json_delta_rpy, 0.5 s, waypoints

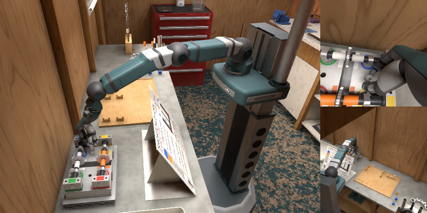R 793 146 135, -18 45 -88, 75 -52 -42, 12, tips 16 26 125, 15 62 125, 6 45 63. Base. Camera 736 913 846, -25 -78 -58, -96 29 2

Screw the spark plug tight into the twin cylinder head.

{"arm": {"position": {"x": -0.2, "y": 5.0, "z": 0.9}, "rotation": {"roll": -22.4, "pitch": 3.0, "yaw": 62.1}, "grip": 0.11, "thumb": {"thumb_x": 0.0, "thumb_y": 1.6, "thumb_z": -0.5}, "index": {"index_x": 0.0, "index_y": 1.7, "index_z": -0.1}, "middle": {"middle_x": 0.0, "middle_y": -1.3, "middle_z": 5.3}}, "base": {"forward": 0.0, "left": 0.0, "turn_left": -0.1}}
